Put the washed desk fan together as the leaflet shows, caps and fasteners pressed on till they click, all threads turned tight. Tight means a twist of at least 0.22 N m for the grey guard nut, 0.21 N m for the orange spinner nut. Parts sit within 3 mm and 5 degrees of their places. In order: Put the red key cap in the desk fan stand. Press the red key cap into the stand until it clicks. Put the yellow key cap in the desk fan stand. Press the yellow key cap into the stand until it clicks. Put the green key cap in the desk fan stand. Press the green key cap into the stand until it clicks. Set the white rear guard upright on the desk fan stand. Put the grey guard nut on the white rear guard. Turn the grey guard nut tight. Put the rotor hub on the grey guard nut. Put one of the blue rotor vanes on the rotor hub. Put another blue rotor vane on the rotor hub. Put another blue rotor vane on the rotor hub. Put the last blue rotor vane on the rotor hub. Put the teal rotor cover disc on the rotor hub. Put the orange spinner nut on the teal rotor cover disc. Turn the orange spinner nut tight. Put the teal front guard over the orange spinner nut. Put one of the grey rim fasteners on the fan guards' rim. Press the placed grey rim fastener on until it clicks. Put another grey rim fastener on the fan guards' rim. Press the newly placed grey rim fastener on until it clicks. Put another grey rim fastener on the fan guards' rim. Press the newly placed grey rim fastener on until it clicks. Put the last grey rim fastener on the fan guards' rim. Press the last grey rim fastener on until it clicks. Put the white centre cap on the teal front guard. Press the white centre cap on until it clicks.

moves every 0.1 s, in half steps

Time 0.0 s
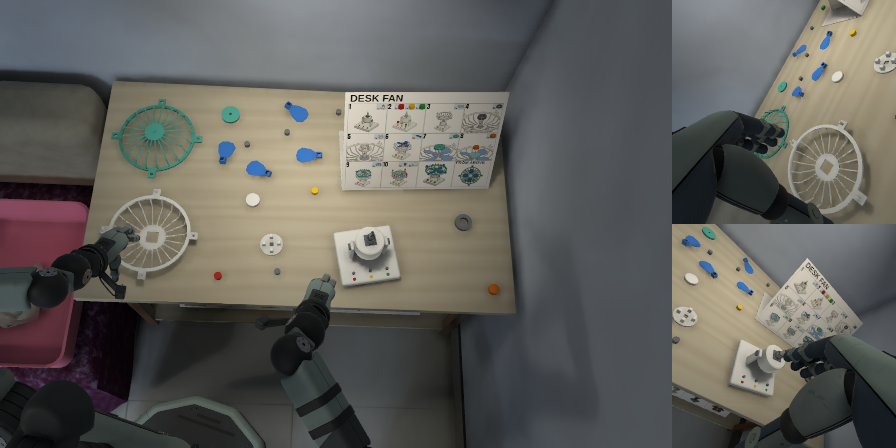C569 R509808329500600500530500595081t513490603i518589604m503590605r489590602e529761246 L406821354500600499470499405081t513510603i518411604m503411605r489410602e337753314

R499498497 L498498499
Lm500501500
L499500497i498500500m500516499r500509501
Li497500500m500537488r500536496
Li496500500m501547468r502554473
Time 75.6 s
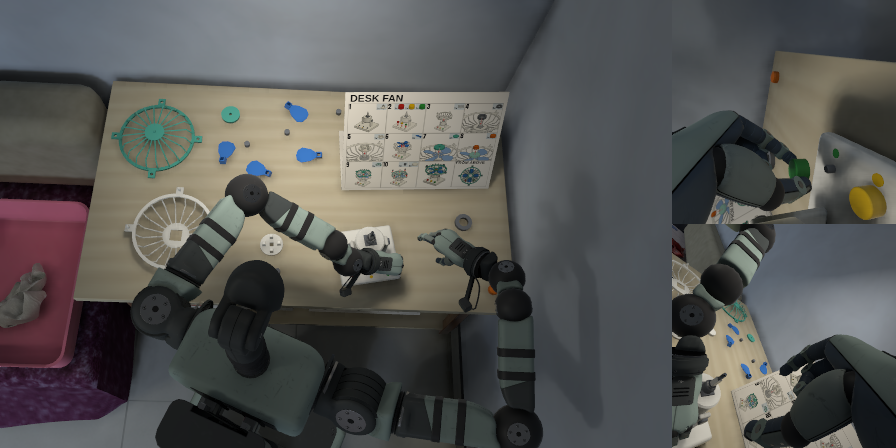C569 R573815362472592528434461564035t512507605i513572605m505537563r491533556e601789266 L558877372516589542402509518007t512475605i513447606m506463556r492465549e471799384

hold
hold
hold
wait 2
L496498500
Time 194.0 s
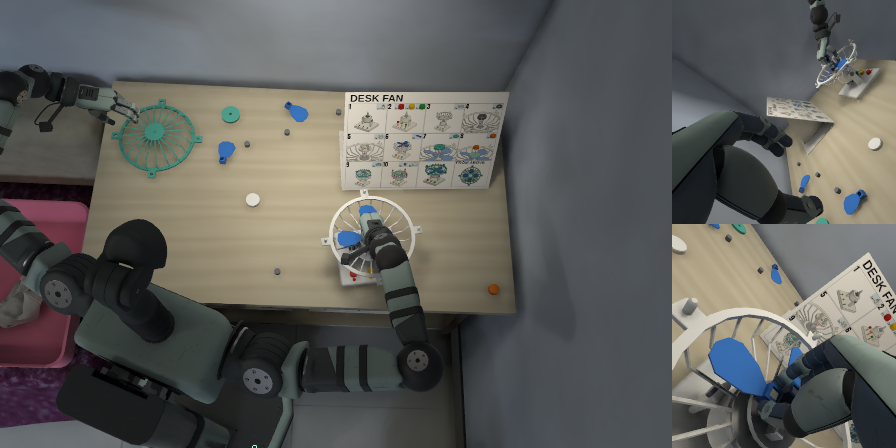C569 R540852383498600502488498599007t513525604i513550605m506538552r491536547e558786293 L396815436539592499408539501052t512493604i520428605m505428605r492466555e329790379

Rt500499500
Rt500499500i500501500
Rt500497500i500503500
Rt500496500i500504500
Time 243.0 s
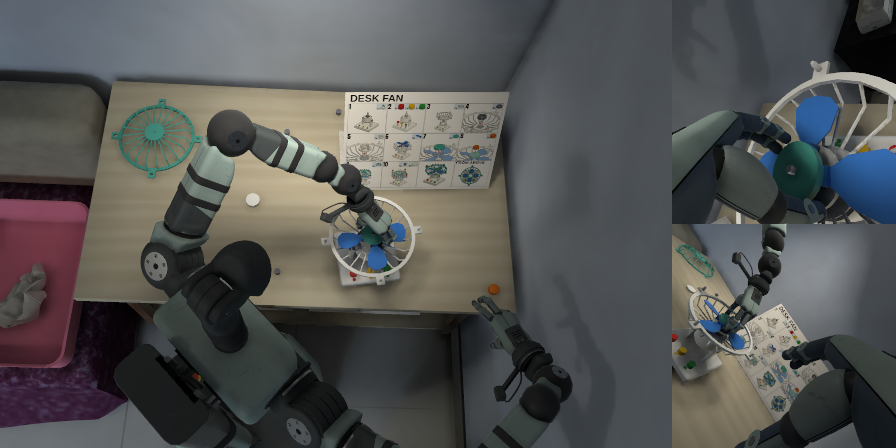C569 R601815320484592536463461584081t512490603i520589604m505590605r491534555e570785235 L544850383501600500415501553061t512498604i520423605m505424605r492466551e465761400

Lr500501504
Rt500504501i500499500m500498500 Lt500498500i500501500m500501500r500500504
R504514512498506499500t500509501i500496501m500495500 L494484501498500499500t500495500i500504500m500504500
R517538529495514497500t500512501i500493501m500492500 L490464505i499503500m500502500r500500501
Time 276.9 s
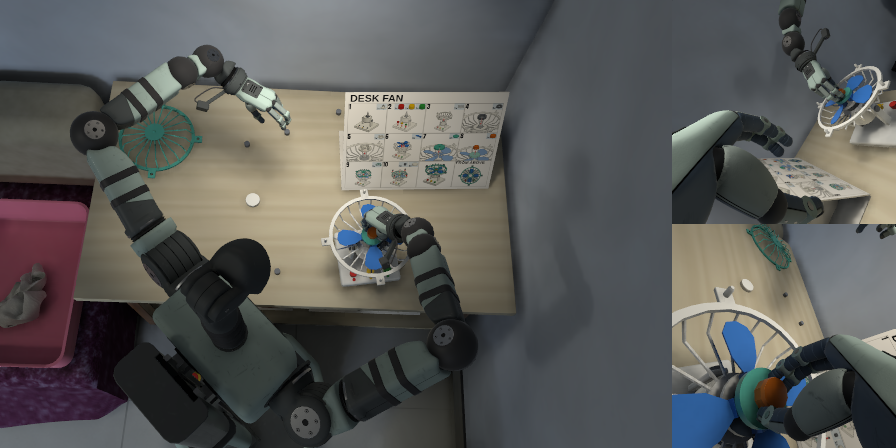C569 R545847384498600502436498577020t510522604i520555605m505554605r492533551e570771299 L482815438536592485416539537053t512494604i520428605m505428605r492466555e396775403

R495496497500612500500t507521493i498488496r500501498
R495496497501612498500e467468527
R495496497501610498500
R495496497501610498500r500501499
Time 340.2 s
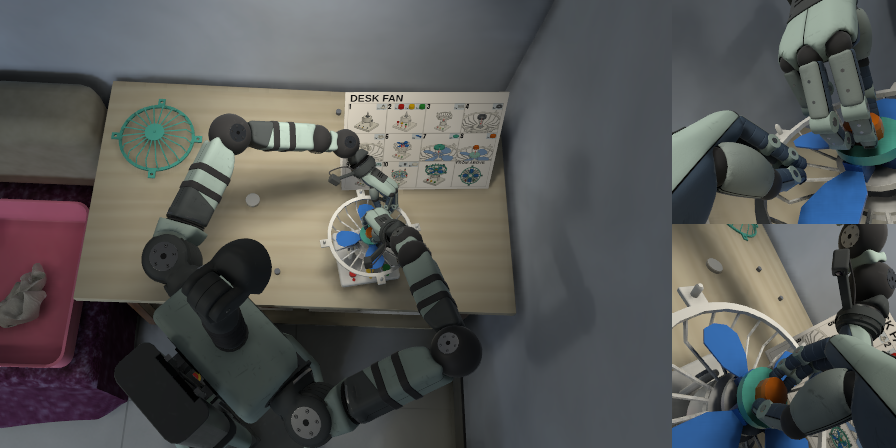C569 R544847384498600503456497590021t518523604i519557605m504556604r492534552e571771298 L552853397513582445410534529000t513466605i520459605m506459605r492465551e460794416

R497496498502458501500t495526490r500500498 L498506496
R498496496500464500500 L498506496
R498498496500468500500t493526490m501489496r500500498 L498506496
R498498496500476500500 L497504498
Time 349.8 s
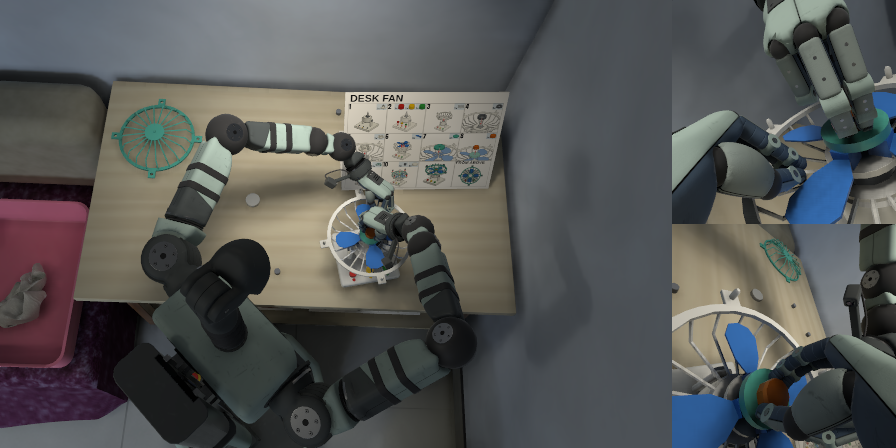C569 R544847383498600502429497570021t512523604i520556605m506558605r492536547e570772302 L549855397513582445410534529000t513466605i520459605m506459605r492465551e458795417

L495498497
hold
hold
hold
hold
hold
hold
hold
hold
hold
hold
hold
Rt501525491
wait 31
Rt502522493i499488496m499486494
Rt501509498i499495499m499494498
R500496500t500499500i499500500m501500500 L497500498
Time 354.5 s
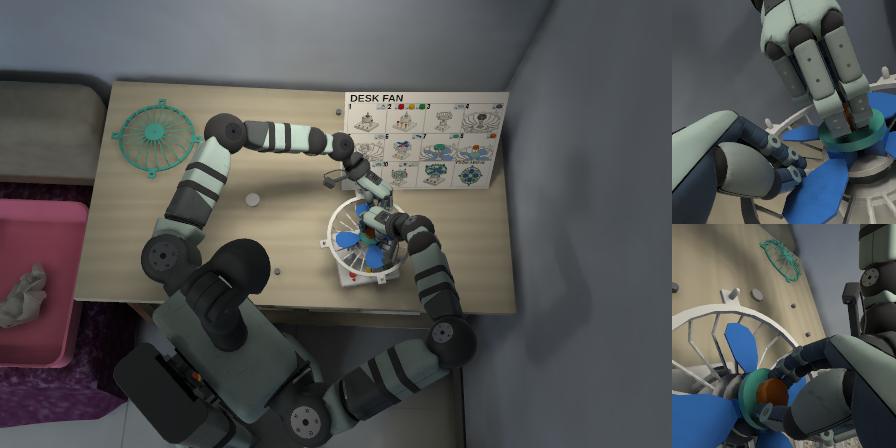C569 R544847384498600502429497570022t513522604i520556605m505558605r492536547e570772302 L549855397513582445410534529000t513466605i520459605m506459605r492465551e457795417

R498494499i499501500m500501500
Rt499500500
R499494497t499500500i500500499m500501500 L495498497m499502499
Rt499499500i500502500m500502500
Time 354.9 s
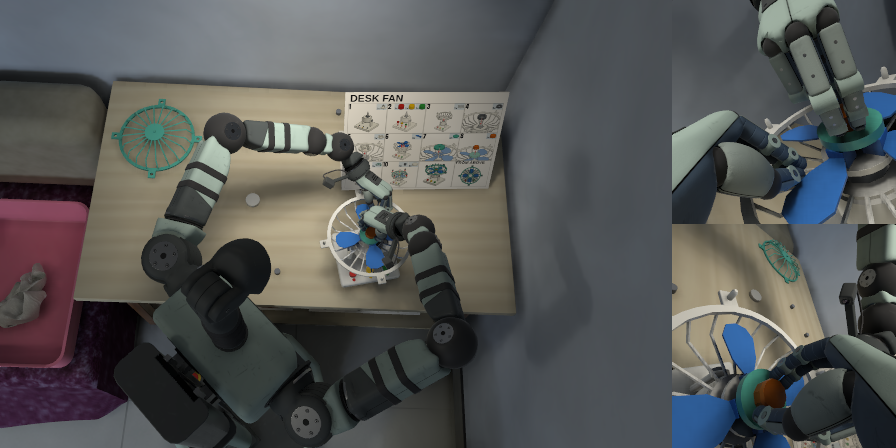C569 R544846384498600502429497570027t513519605i520558605m506560605r492536547e570772301 L548855397513582445410534529000t512465604i520459605m505459605r492465551e457795418

R499498497t499495500i500506500m500506500r500499502
Rt500493500i500508500m500506500r500498505 Lt502487495i498506497m499506497
Rt500495500i500505500m500503500r500498505 Lt503477489i496511495m499511494r500500499
Ri500501500r500498505 Lt503477488i496511494m499511493r500500498
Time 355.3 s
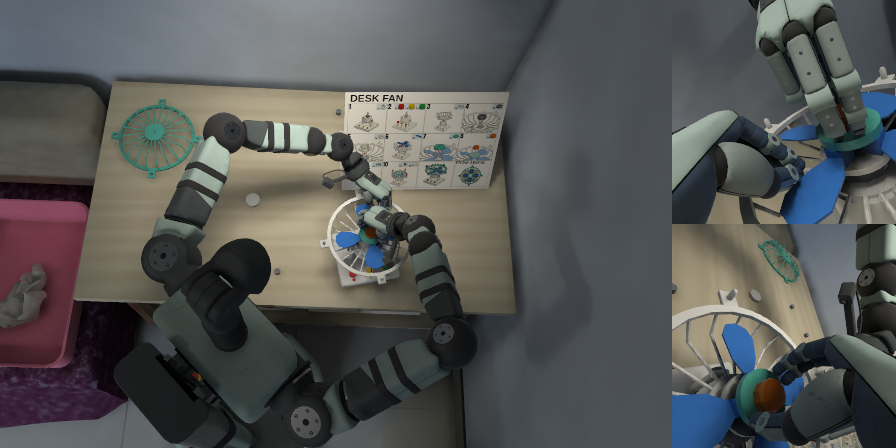C569 R544846384497600502429497570039t512514605i520565606m506565605r492534551e570772301 L548855397513582445410534529000t512463604i516458605m505460604r492465551e457795418

Rr500499504 Lt502486493i499508496m500507496
R498498499500502500500r500500503 Lt501496498i502504499m500501499r500500498
R498498499500504500500t500505500i500496500m500496500r500500502 Lt500502500i499499501m499499501r500499498
Ri500494500m500495500
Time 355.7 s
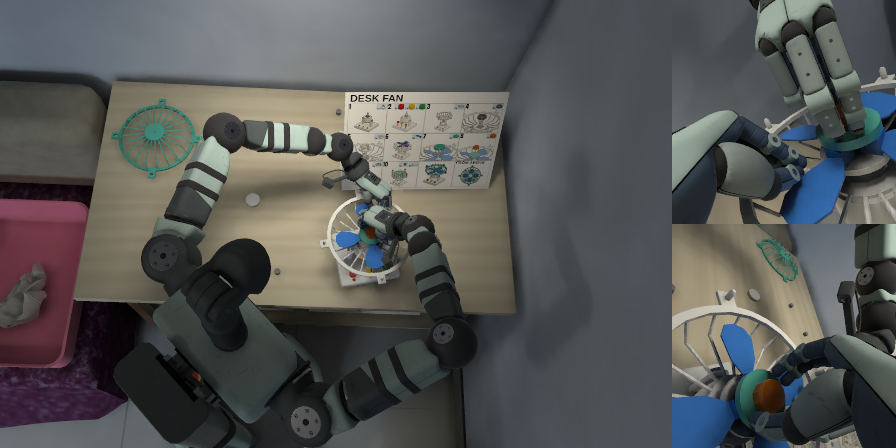C569 R544846384497600502430497572034t512516605i520562606m506563605r492534555e570772301 L548855397513582445410534529000t513464603i520458606m505459605r492465548e457795418

Rt500505500i500494500m500495500 Lm499500500r500500501
Rt500505500i500494500m500495500
Rt500504500i500494500m500495500 Lr500501502
Rt500504500i500498500m500494500
Rt501506499i500496499m499497499
Rt502517495i499491497m499493496r500501498 Lr500500501
Rt503528490i498486495m499488494r500500497 L499500497
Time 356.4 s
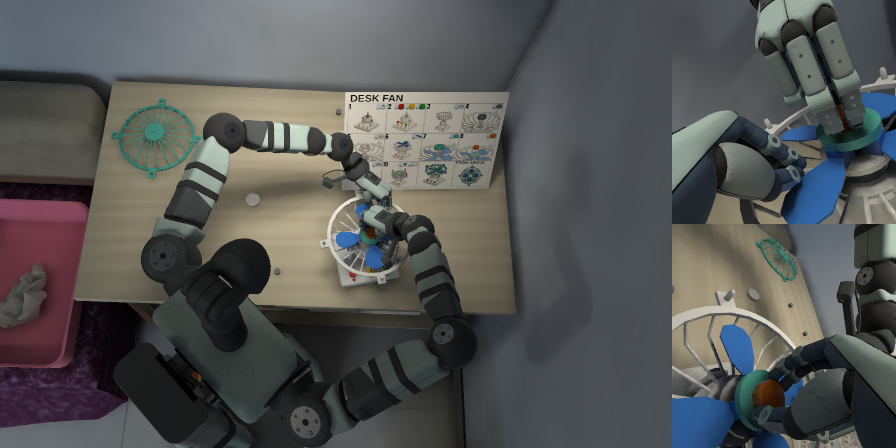C569 R544846384497600502430497572024t513520605i520556606m505557606r492533555e570772301 L548855397513582445410534529000t513464603i520458606m504459605r492465550e457795418

Rt503529489i498485495m500487494
R498500499500502500500t503529489i498484495m500485495r500500498 Lm501501499
R498502499500508500500t503528489r500500498 L498500499500502500500
R498502499501514498500r500500498 Li500501499
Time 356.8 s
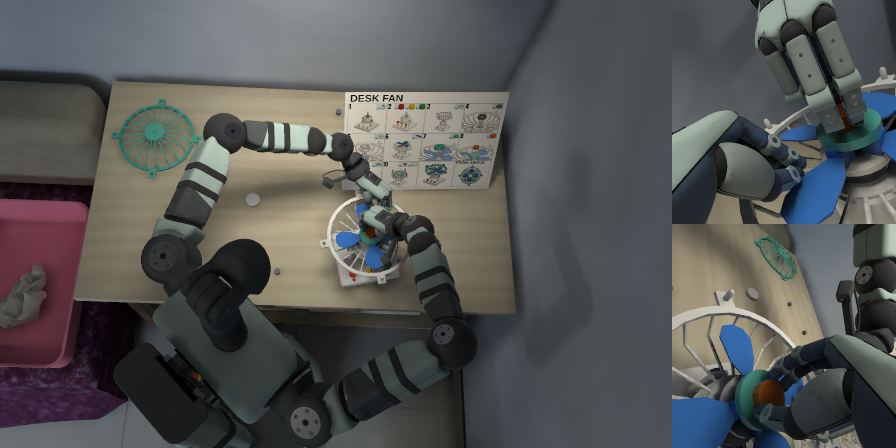C569 R544846384498600502432497573021t512522604i521554605m506556605r492534552e570772301 L548855397513582445411534529000t513464603i520458605m505459605r492465551e457795418

R499502497500522500500m499486494r500500498 Lm500501500
R499504497500528500500
R498504499500532500500i496486495r500500498e507506493
R498504499500532500500t507529488m499485493r500501498
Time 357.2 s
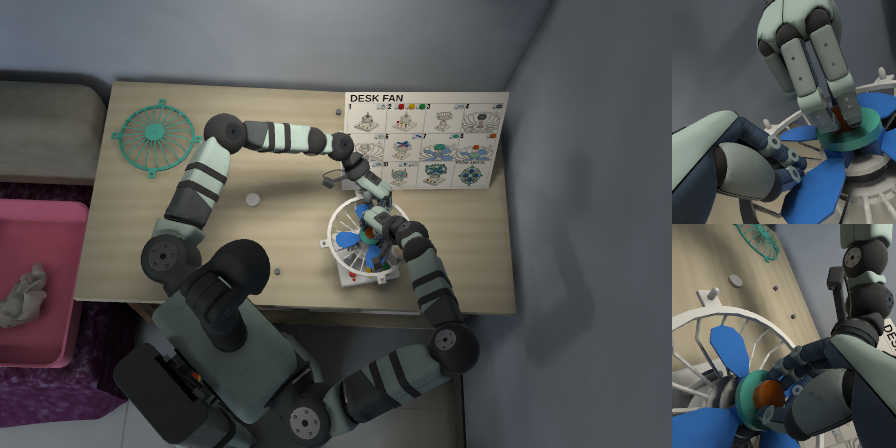C569 R544846384498600503447497584021t509522604i521554605m506557605r492534550e571771298 L548855397513582445411534530000t513464603i520459605m505459605r492465551e457795418

R500504500500530500500
R500504500498530499500 Lt500499499
R502504501498532499500t510529488r500501499
R503504499500528500500
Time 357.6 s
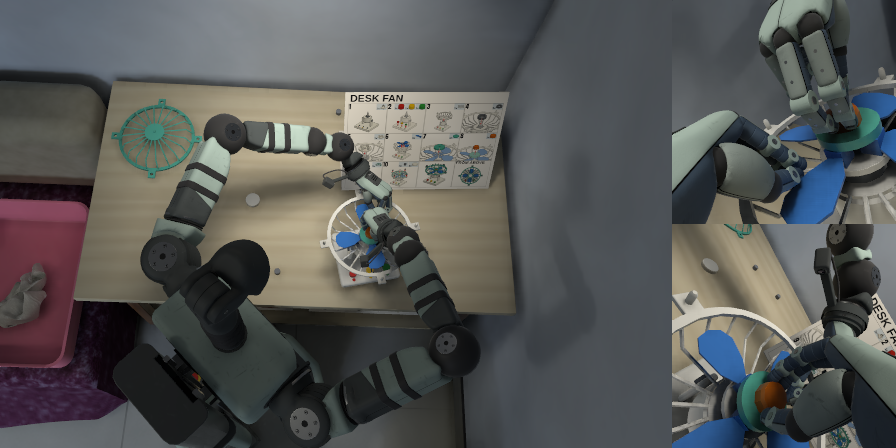C569 R543846384499600503465497594020t506522604i520553605m507557605r492535548e570770298 L548855396513582445411534530000t512464603i520460605m505459605r492465551e458795417

R503504499501520498500t513529488m498484493 Li501499500
R504504500501516498500
R504504500500514500500t514529488r500501499 Lt501495498i500501499m500503498
R504504500500512500500 Lt502485493i498506497m499508495
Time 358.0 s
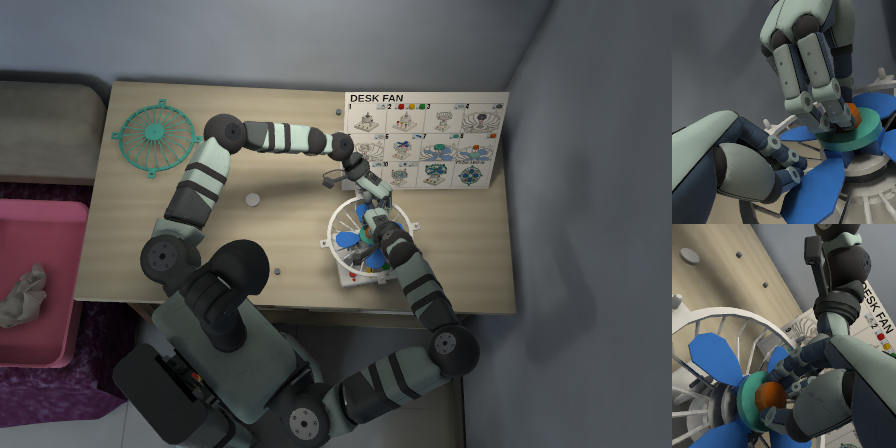C569 R543846384499600503476496597020t507522604i520553605m507557605r492536547e570769298 L548855397513582445411534530000t512464603i520460605m505459605r492465551e458795417

R503504499498512499500t515529488 Lt503477486i496510494m498512492r500500499
R503504499498512499500 Lt502484492i498506497m500508496r500500498
R503504499500512500500 Lt501494497i500500499m500503499
R503504499500512500500 Lt499503500i502496501m499498501r500499498
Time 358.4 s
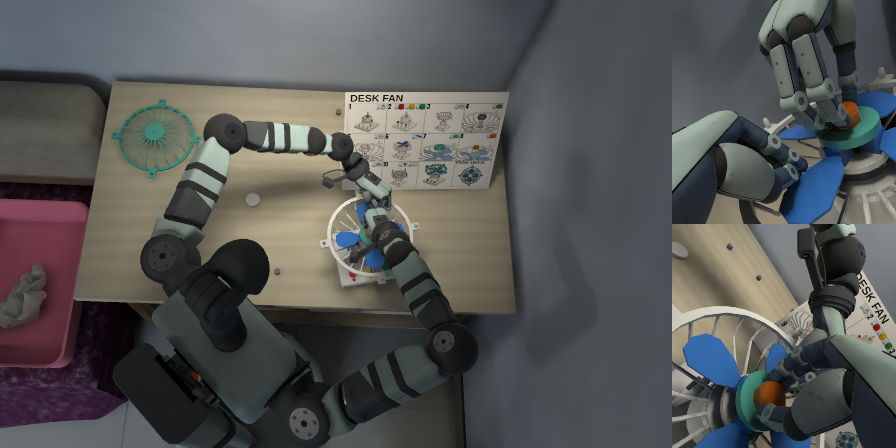C569 R543846384499600503483497598021t512522604i520554605m506557605r492537546e569769298 L548856397513582445411534530000t513461601i521461604m505461604r492465549e457795418

R501504498500512500500 Lt498504500i501496501m499498501r500499498
R501504498500512500500 Lr500499500
R501504498500512500500 Lt499503501r500500501
R506504499501516498500t502526489i498486495m498484493 Lr500501502
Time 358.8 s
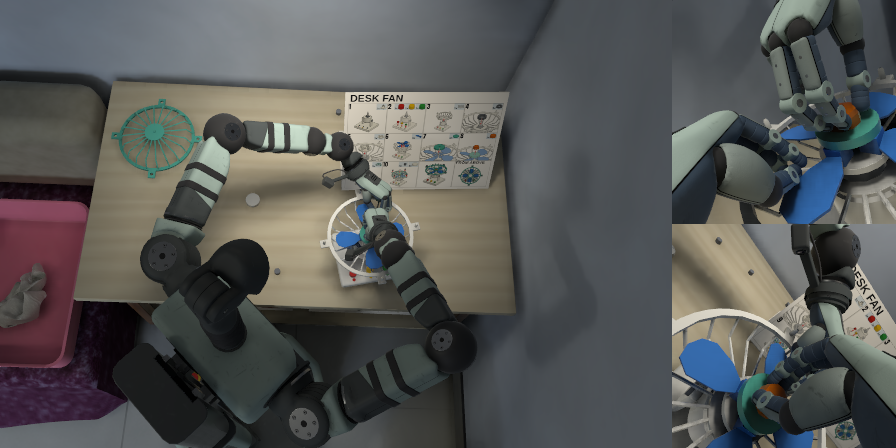C569 R543846384499600503490497599006t524534601i519550604m506555604r492537546e569768299 L548855397513582444411534529000t513463601i522457605m504459605r492464548e457795418

R508504495499524497500t492517493i498488496m498485495 Lt499498500i499503500m500502500r500501502
R507502493500530500500t492507498i499490497m499492498 Lt499495498i499504499m500503499r499500500
R504502490500532500500m500493498e491498515 Lt500488494i497508497m499507496r500499499
R504502490498532499500t493509497i499488496m500493498 Lt500486493i497509496m499508495r500499498
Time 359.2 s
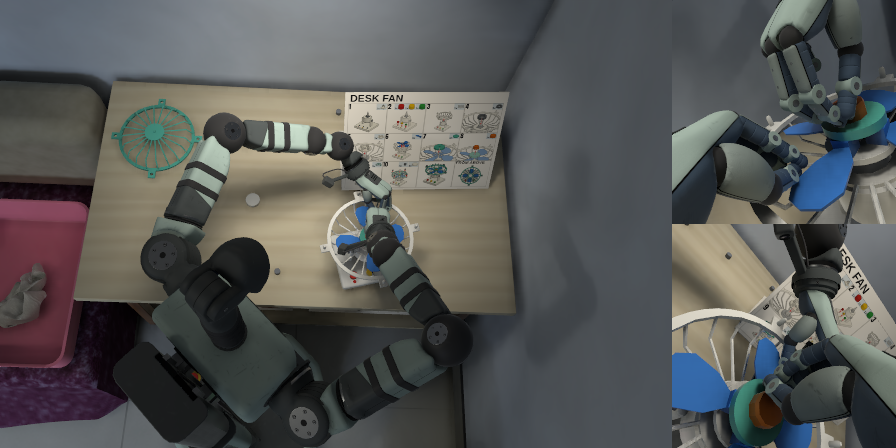C569 R543846385500600504510496599000t523543598i519547604m504545602r492537546e566766301 L548855397513582445411534530000t513461600i522459605m503461604r491465549e457795418

R502504492498530499500t493510495i498487495m500492497 Lt500494497i498504498m501503498r500499498
R502504492498530499500t493511495m500491497 Lt499506502i500498501m502498501
R501504491498530499500t494512494i498486494 Lt499509504i500496502m502496502
R502504489498532499500m499491496 Lr500501500
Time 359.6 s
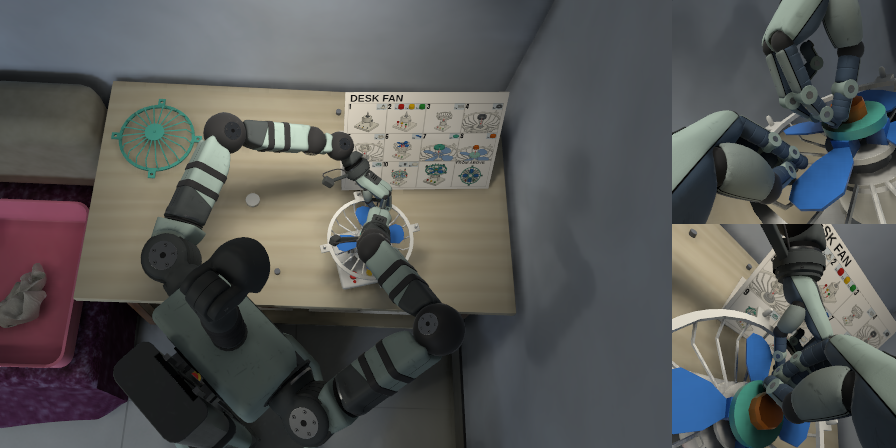C569 R544846385501600503531496595000t522543599i519547605m506545603r492537546e562764306 L548855397513582445411534530000t513458599i522458605m504462603r491464548e457795418

R499504490500532500500i498485494m498490495 Lt497507503r500501502
R499504490500528500500t494513493 Lt497507502
R499504490497524501500 Lr500501502
R502504489497518501500 Lt497507502i501500500
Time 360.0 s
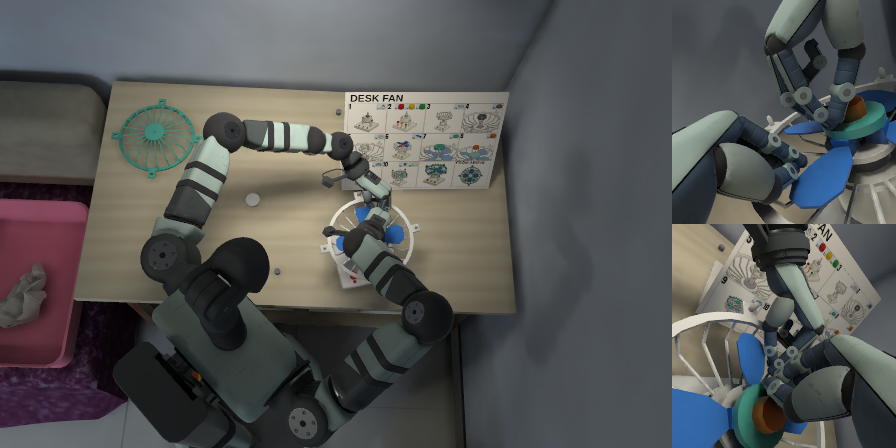C569 R544846385502600503549496587000t521543599i517547605m503545603r492537546e557762311 L548855397513582445411534530000t514459599i522457606m505462604r491465549e457795418

Lm500497501
R500504488498504499500
R500504488
Rt496512493 L500502496t497507502m500497502
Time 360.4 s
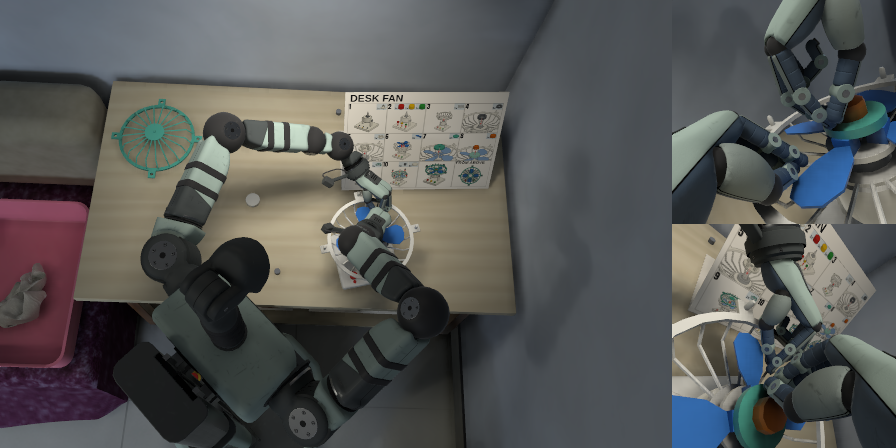C569 R544846385502600503553496585000t521543599i517547605m503544603r492537546e555761312 L548855397513582445411534530000t514459599i523458606m504462603r491465550e457794418

R500498496500500500500t495504497i500490496m501494498r499501499 L500498496500500500500
Rt494496501i501494499m502498500r499501498
Rt493489503i502498500m502502502
Ri502499500r500499501
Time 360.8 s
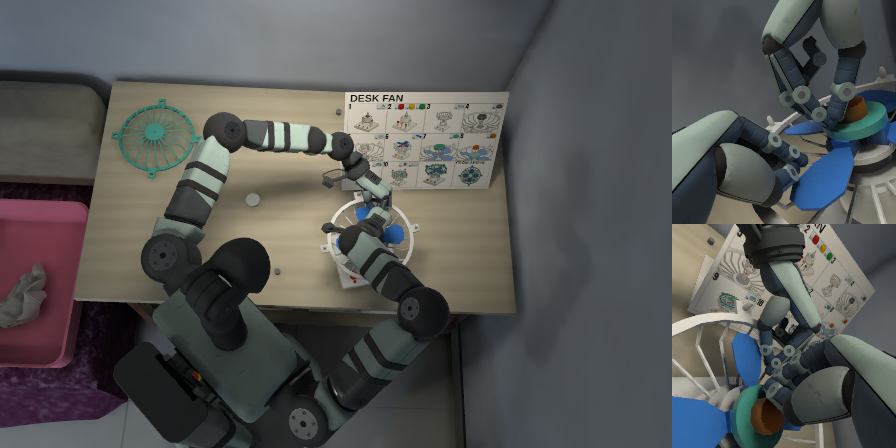C569 R544846385502600504553496585000t520541600i518547606m505544604r491537545e555761312 L548855397513582445411534530000t514460599i523457606m504462603r491465550e457794417

Ri501499500r501499503
Rt495499500i499494498m500497498r501498504
R499502494t497509496i498488495m499492495r500499503 Li499500500
R499502497t498516492i497485493m499489494r500500501 L502500497499498502500
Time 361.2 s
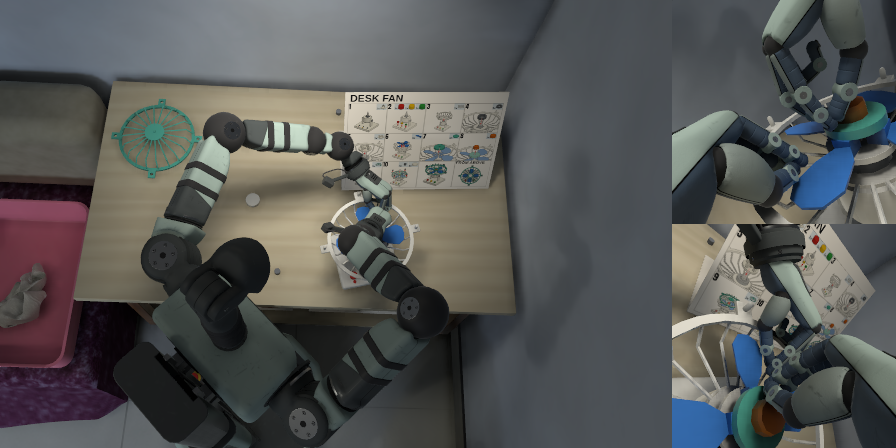C569 R544846386502600504553496585000t518540599i519546606m505544604r492535548e555761312 L548855397513582445411534530000t514460599i523457606m504462604r491465550e457794418

R501502498r500501499
R500502500 L502498497
R497500501i500485493r500501498
R497500501t500515493i500484493 L502496497
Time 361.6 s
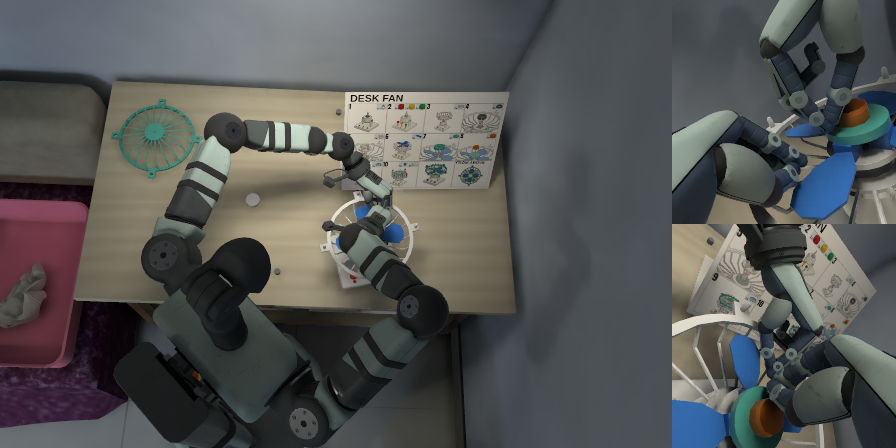C569 R544846387502600503553496585000t516542599i516546606m506542603r492536548e555762313 L549855397513582444410534529000t514460599i522457606m504462604r491465550e457795417

R498500499
Li500501500
Rt500515492m498491495
R500498496
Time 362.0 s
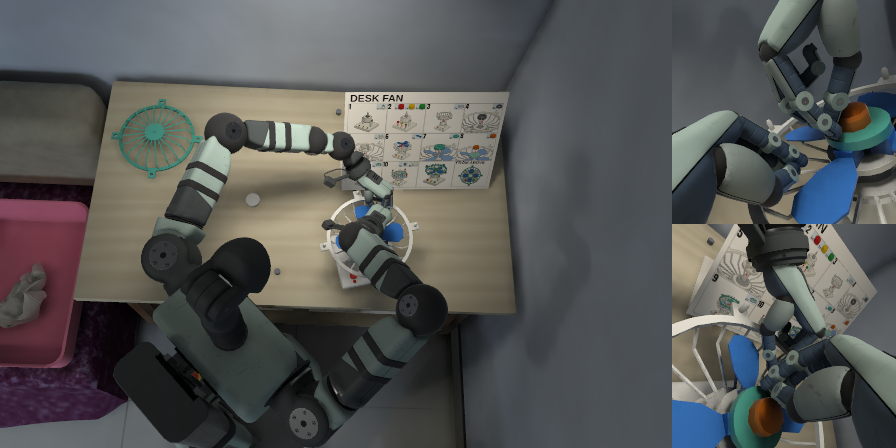C569 R544846387502600503553496585000t515545599i522541604m505542603r492536547e555762313 L549855397513582444410534529000t514460599i522457606m504462604r491465550e458795417

Rt501513492i494490496m499490495
Rt502507495i497494497
Rt502504497
Rt501504498i498492495
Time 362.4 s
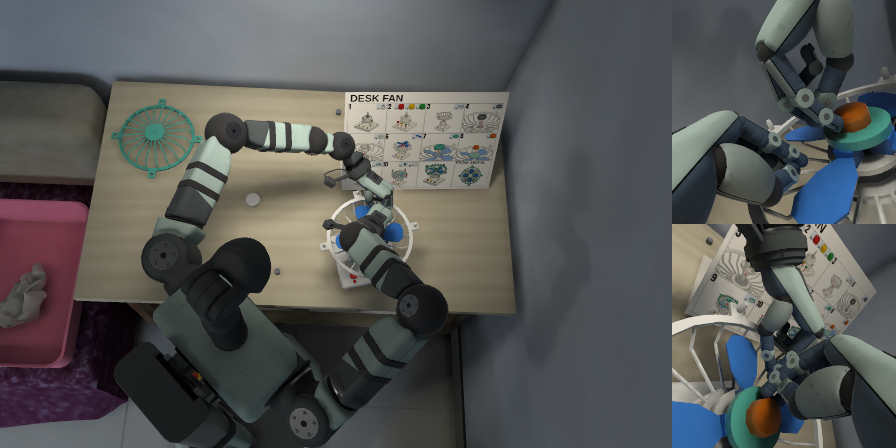C569 R545846388502600503553496585000t514552595i520537602m505540603r492536547e555762313 L549855397513582444410534529000t514460599i522457606m504462604r491465550e458795417

Ri498495496 Li499501500
R497498498t498498502i500498497m499496497r500499502
R496494500t497486508i503506501m499503501r500498505
R494488501t496478510i503513503m500509502r500499506
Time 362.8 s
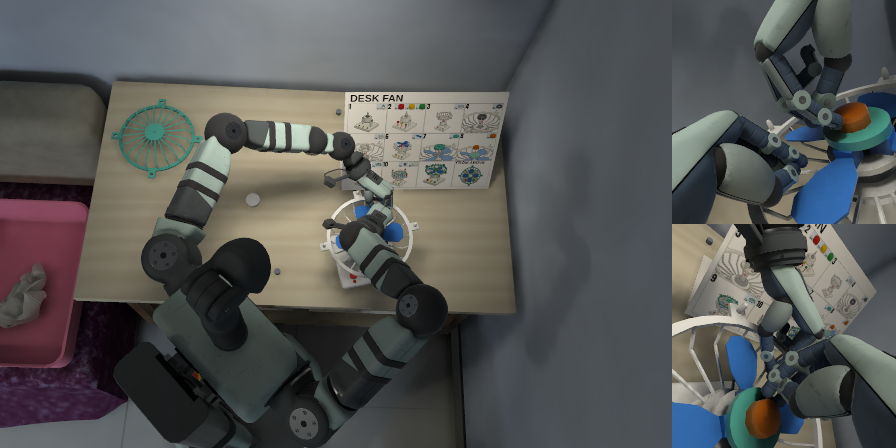C569 R544846388502600503553496585000t514551597i520537601m504540602r492535549e555762313 L549855397513582444410534529000t513461599i522458606m504462604r491465550e458795417

R497482501500498500500t496478509m500509503r500498506
R498480499500492500500t496479506i502510501m500510502r500499504
R500480496502480501500t497486504i501504501m500505502
R500486488500462500500t499492501i500504501m501505501r500500501
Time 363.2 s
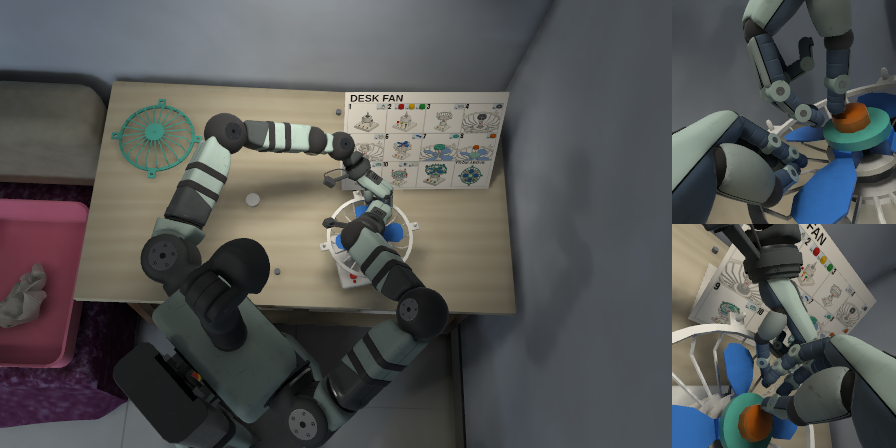C569 R544842388502600504547496588008t510529606i523550603m504550605r492534555e556760311 L549855397513582444410534529000t513461599i522458606m504462604r491465550e458795417

R497494482499446502500t501493500i500506501m501506500 L498498496
R496498479499440502500t501491500i498509501m501509500
R495500481502438501500t501489499i499510500m500510500 L497498498
R494500482502438501500t501489499i498511500m500511500 L497500498
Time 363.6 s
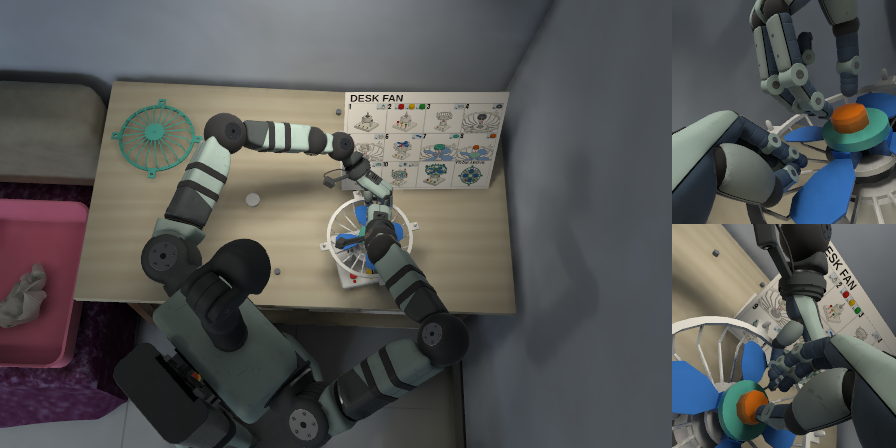C569 R543841385500600504507496600026t511520606i522559605m505559605r492534555e565763300 L549855397513582445410534529000t513461599i522458606m504462604r491465550e457794417

R495500485500438500500e532530471 L495500497
R497498489500438500500
R499498494499440502500t501498500i499501501 L497498498
R499498497500462500500
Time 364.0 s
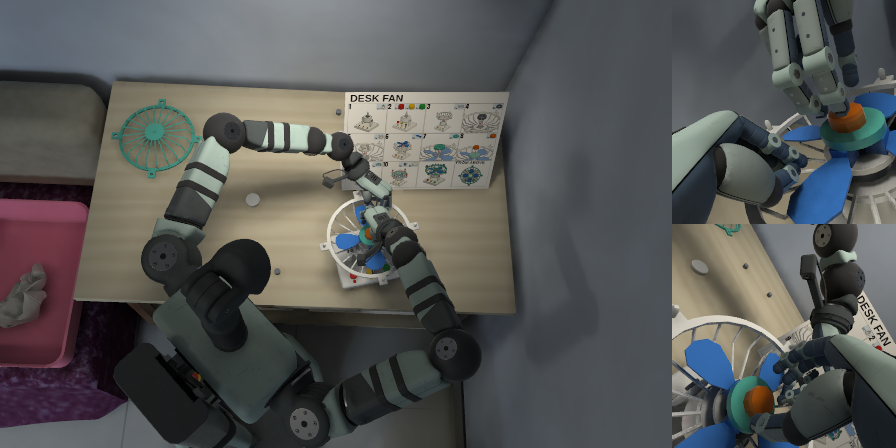C569 R543841383499600503463497593041t512513605i521566605m505566605r492534555e570768295 L548855397513582445410534529000t513461599i522458606m504462604r491465550e457794418

R498498499500486500500
hold
R498500496
hold
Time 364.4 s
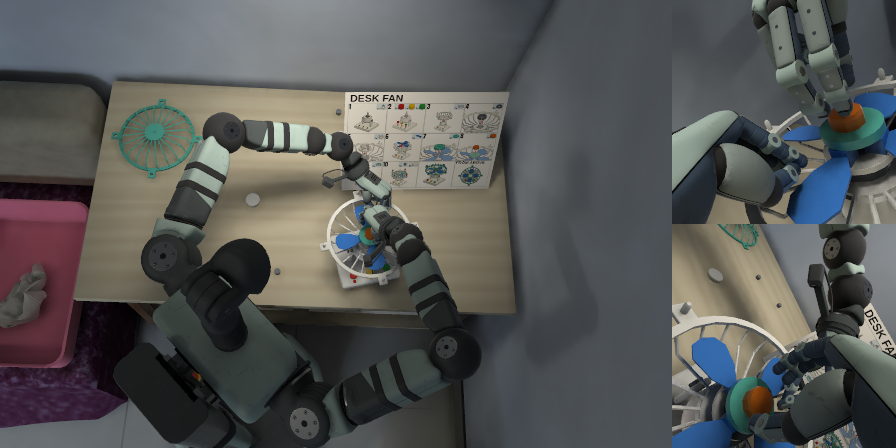C569 R543841383498600503458497591041t512512605i520566606m505566605r492534555e570768295 L548855397513582445410534529000t513461599i522458606m504462604r491465550e457794418

hold
R503506499503500502500t500502500i500498500m500499500 Lt497506501
R504512500508500502500t500505500
R503518499t500502500i500499500m500498500
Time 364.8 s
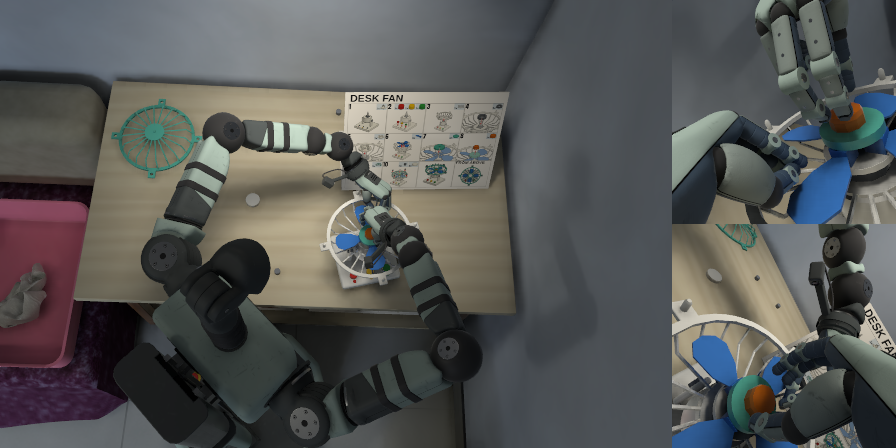C569 R543842383497600504458495590040t512513605i520565606m505566605r492534555e571770295 L548855397513582445410534529000t513461599i522458606m504462603r491465550e457794418

R501516498 L497498498
R498514499 L497498498501500498500
R498512499 L497498498t496515503i501497501m500494503r500501505
R498508499 Lt496513503
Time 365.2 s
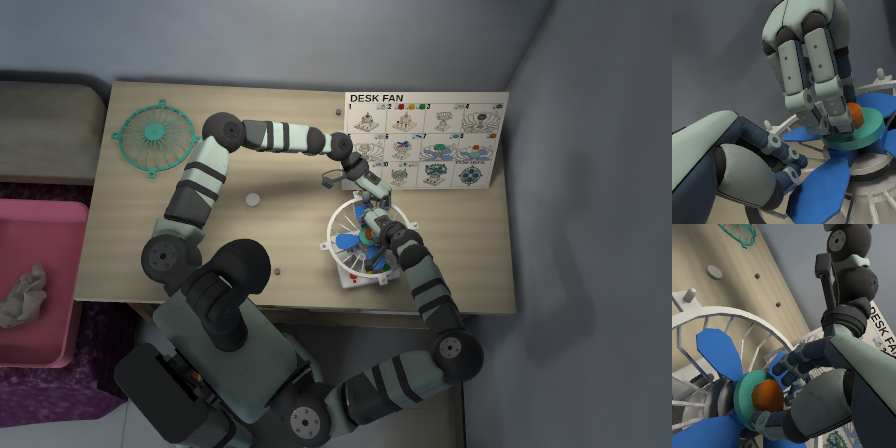C569 R544846383497600506458493590037t512515605i520565606m505564605r492534555e572772295 L548855397514582445411534529000t513464599i522458606m504461604r491466551e456794418

Li500498501
R499500497 Lt499507502i499500500m500499500
Lt500505503i499501500
Lt500504503i499501500m500501500
Lt501503501i499504498m500503498
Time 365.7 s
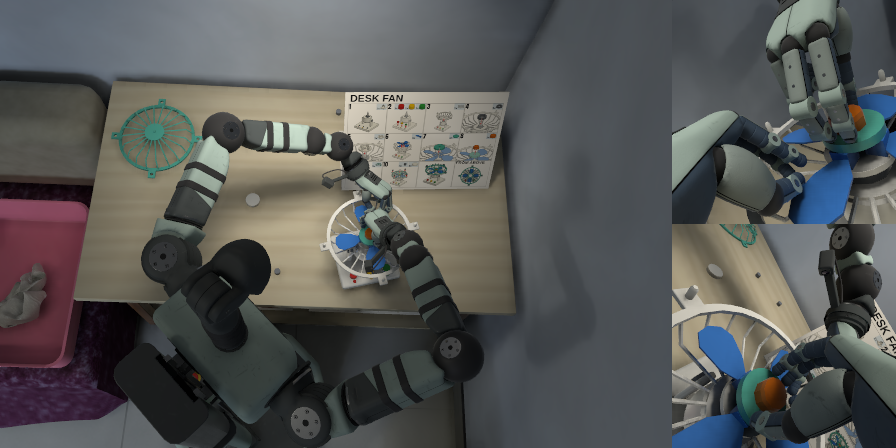C569 R544847383497600506458493590037t512515605i520565606m505564605r492534555e572772296 L548854397514582445411534529001t511470602i521456606m504457606r491466555e456794418

Rt500499499 Lt502491497i497509496m500509495r500500498
Lt503482492i496513494m499513492
Lt503480491i496511495m499511493r500500497
R498498499500502500500 Lt502489496i499507497m499506497
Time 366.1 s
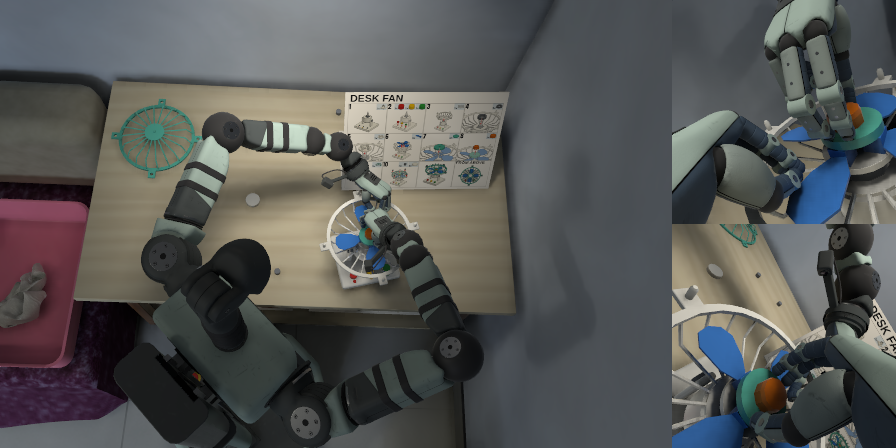C569 R544847383497600506458493590038t512514604i520565606m505564605r492534555e572772296 L548855397514582445411534529000t512466600i517461604m505463603r491466553e456794418

Rt500503500i500496499m500497500 Lt501498500i502503499m499501500r500500498
Rt500504500i500494499m500495500 Lt500506502i501498501m499497502r500500498
Rt500504501i500495500 Li500497501m499497501r500500498
Rt500504500i500496500m500495500 Lr500499498
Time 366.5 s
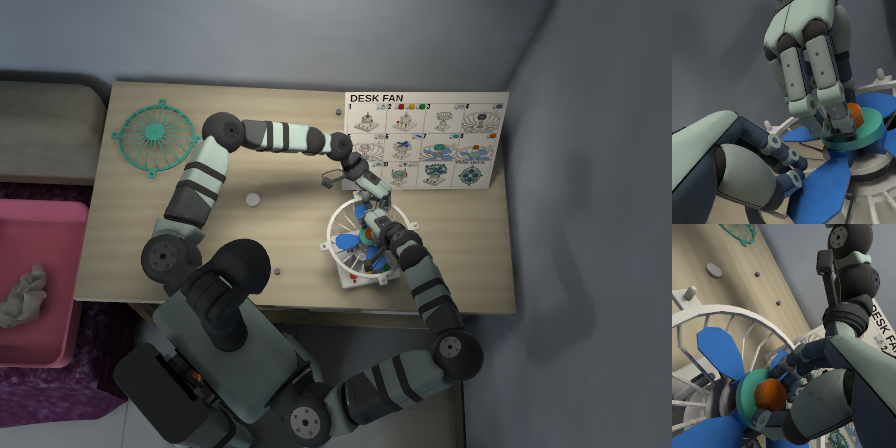C569 R544847383497600506459493591030t512517604i520560605m505560605r492534555e572772296 L548855397514582445411534529000t513468601i520460605m505460605r491466551e456794418

Rt500504500i500496500m500495500 Lt500494498i498504498m499504498
Rt500504500i500496500m500495500 Lt502483493i497508496m499509495
Rt500501500i500501500m500501500 Lt503479490i497510495m499511493r500499499
Rt501512498i499496499m500495498r500500499 Lt502487494i499505497m500506496r500499498
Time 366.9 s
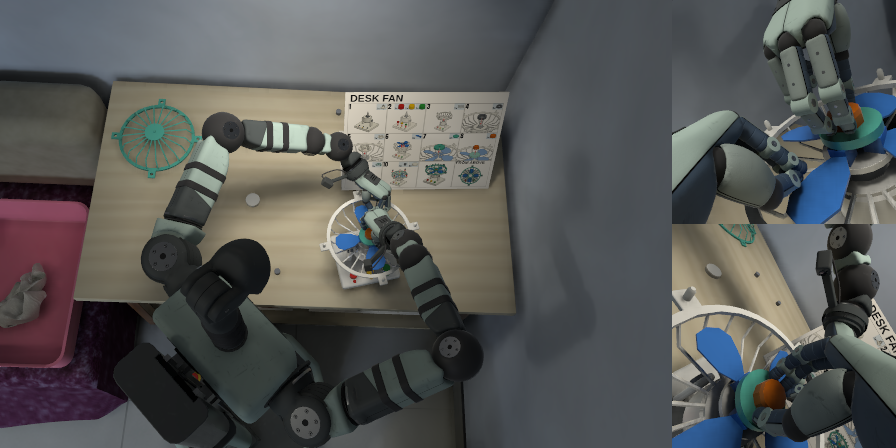C569 R544847383497600506459493591026t512518605i520557605m505557606r492534555e572772296 L548855397514582445411534529000t512465601i519463604m506462604r491465549e456794418

R499502497t502524492i498490497m500489495r500500498 Lt501497498i501500500m498501499
Rt504532487i498484495m500484493r500500497 Lt500506501i502497501m499497501r500499498
R498500499502502501500 Lt499507502m501497502
R498500499502508501500t503531487i498483494m499483493r500500498 Lr500500501
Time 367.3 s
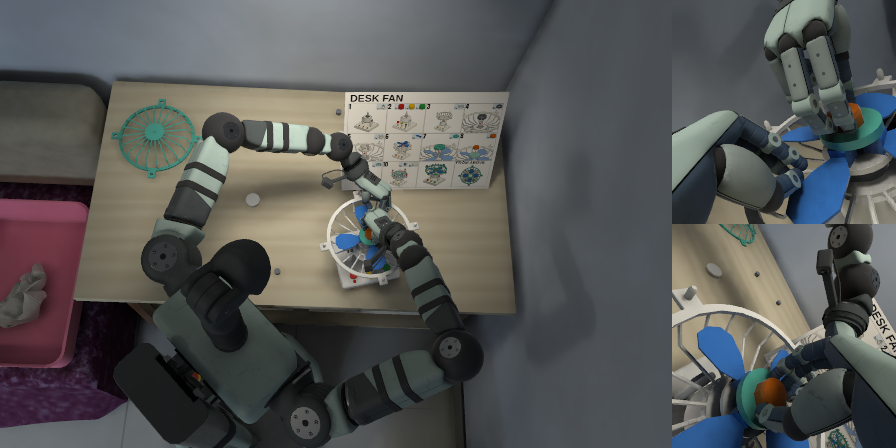C569 R544847383497600506459493591022t513522604i520556605m506557605r492534553e572772295 L548855396514582445411534529000t512468601i521460605m504460604r491464547e456794418

R498500499500514500500r500500498 Lt500499500i499501499m500501499r500501503
R498500499500522500500r500500498 Lt501488496i497507497m499507496
R498500499501528498500 Lt503478490i496512494m499512492r500500501
R498500499501530498500r500500498 Lt503483493i497509496m500509495r500499498
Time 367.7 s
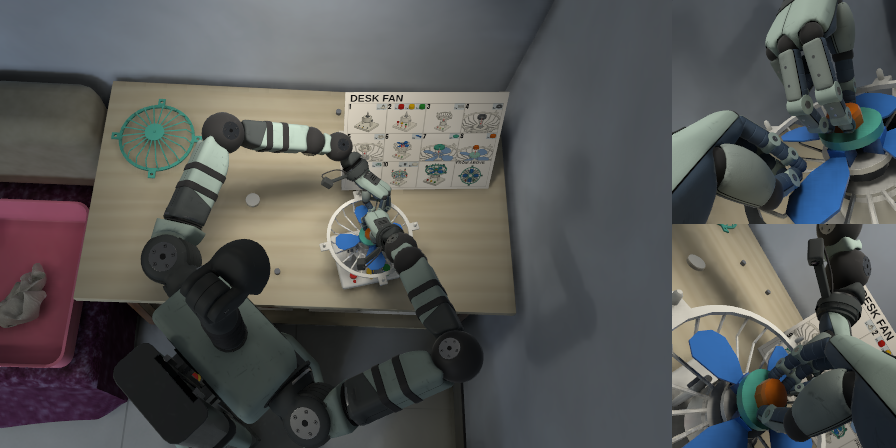C569 R544847383498600507473493596021t510522604i521555605m504556605r492534550e571771295 L548855396514582445411534529000t512463600i519461604m503463603r491465549e456794418

R500500500500530500500 Lt501494498i499505498m501503498
R500500500500532500500 Lt500503501i501501500m500499501
R500500500500526500500t510531487r500501498e496500510 Lt499508502i501498501m499497502r500499498
Lr500501500
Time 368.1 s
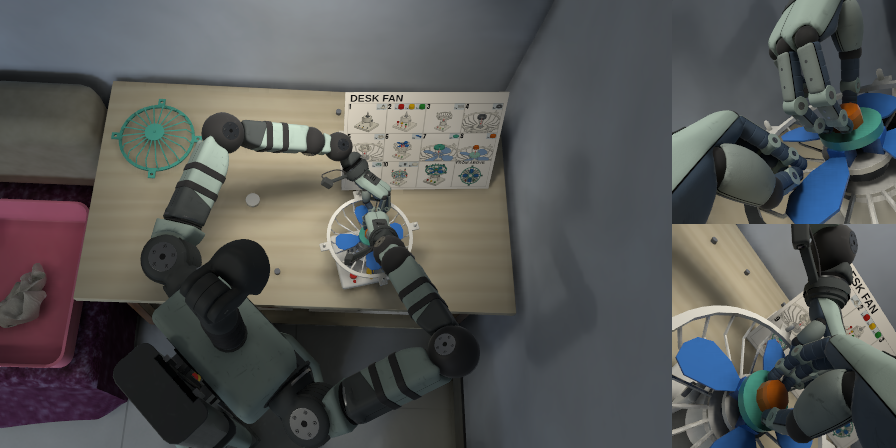C569 R543847383499600507493493600020t505522603i521554604m504557605r492534549e570769297 L548855397514582445411534529000t513466601i520459605m504461604r491463547e456794418

R503500499t514531487i497487496 Lr500501502
Lt499500500i499502499m500501499r500502503
Rt515531486m500482492r500501499 Lt501488495i497508496m500507495
R503500499501504498500 L498500499t502478490i496513494m499512492r500500501
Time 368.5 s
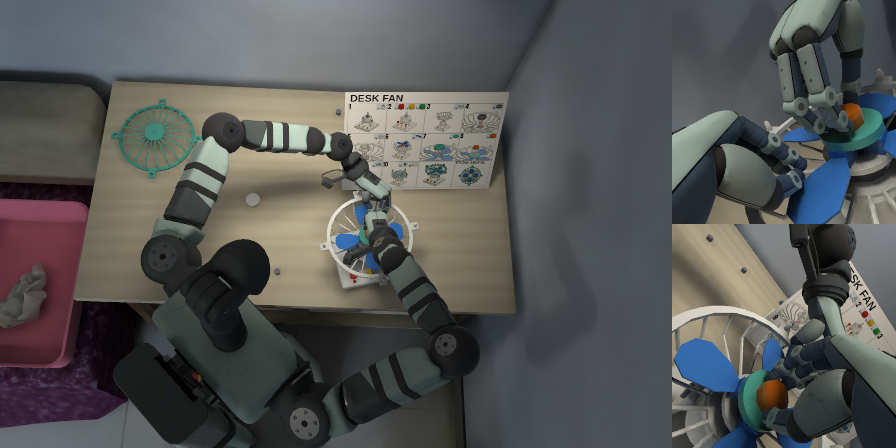C569 R543847383499600507494493600020t506522603i521554605m505557605r492535547e570769297 L548855396514582445411534529000t512466601i520461604m504461604r491465549e456794418

R501502498501510498500t516531486i497486494r500501500 Lt503480490i496511494m499510493r500499498
R499502497500514500500 L501498498t501490496i498507497m500505497
R499502497500514500500 Lt500499499i501503499m499501500
R501502498502510501500t517531486i496486495 Lt499507502i502498501m499497502r500499498
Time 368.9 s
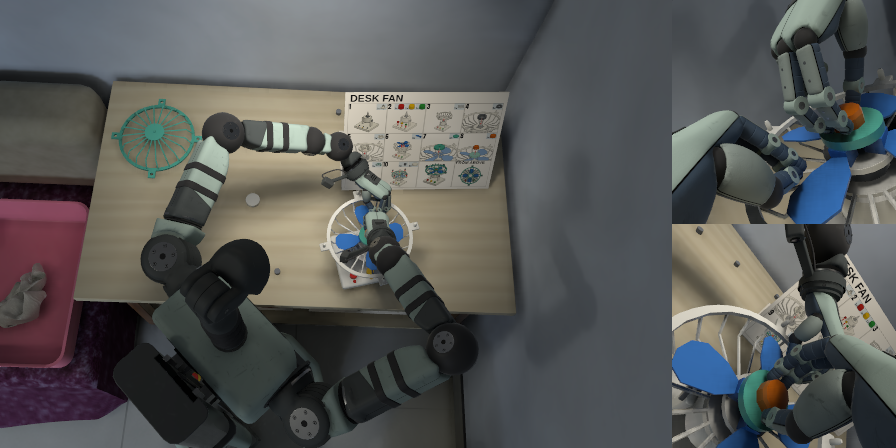C569 R543847383500600507501493600020t506522603i522553604m506557605r492536547e569768298 L548855397514582445411534529000t513464601i520460605m505462603r491464547e457794418

R501502498502506501500 Lt499507502r500499499
Rt518532486 Lt499506501r500500501
R501502498 Lr500501503
Rt519532485 Lt501492497i498506498m500505497r500502503
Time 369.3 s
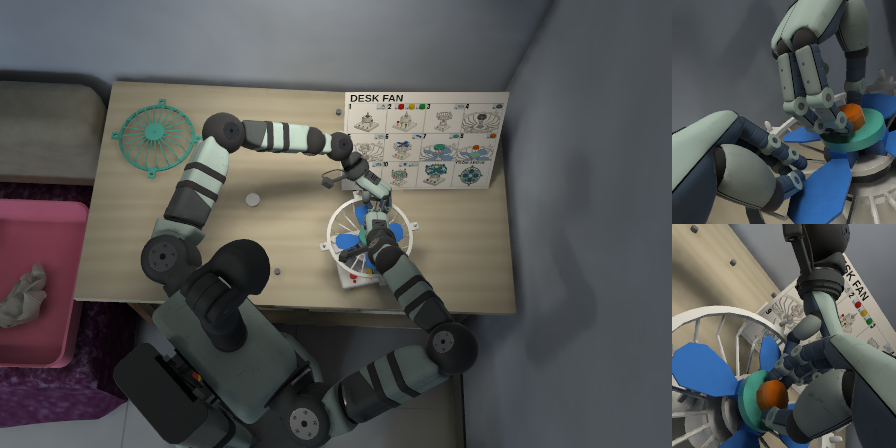C569 R543847383500600507502493600020t506522603i521554605m506557605r492536547e569768298 L548855397514582445411534529000t512468602i521459605m504460605r491464547e457794418

R498500499500500500500 Lt502480491i496511494m499510493r500501502
Lt503475488i495513493m499512492r500500499
Rt518533484 Lt503479489
L498498499t503480488r500499498
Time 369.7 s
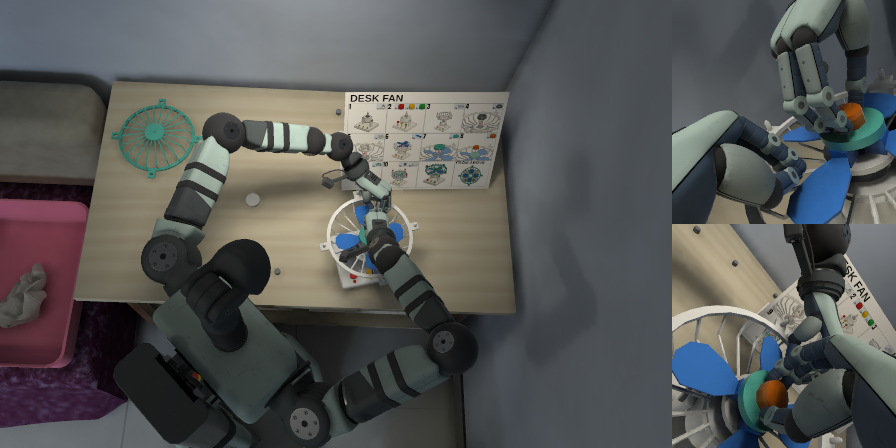C569 R543847383500600507501493600021t509522604i521554605m506557605r492536547e569768298 L548855396514582445411534529000t512463601i519462604m505462603r491465548e457794418

R498498499500500500500 Lt502481488i497511494m497510493
Lt502482488i497510494
Lm497509494
hold
